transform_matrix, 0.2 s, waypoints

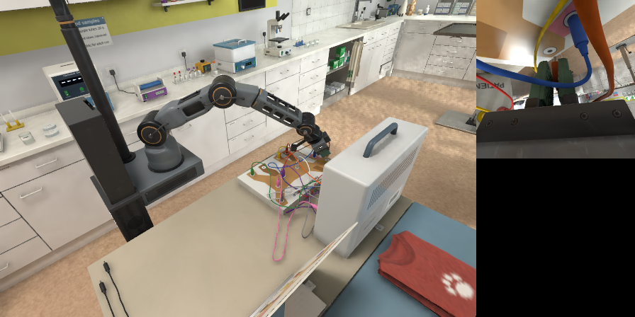R 589 -440 79, 50 -23 -84, 59 79 13, 11. Base. Camera -221 -885 699, 49 65 -58, 75 -65 -8
matrix: -0.634 0.594 0.495 0.589 0.561 0.794 -0.234 -0.440 -0.532 0.129 -0.837 0.079; gripper: 0.011
base: 0.000 0.000 0.000

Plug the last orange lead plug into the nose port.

matrix: -0.655 0.598 0.461 0.589 0.532 0.799 -0.281 -0.441 -0.537 0.062 -0.842 0.078; gripper: 0.000
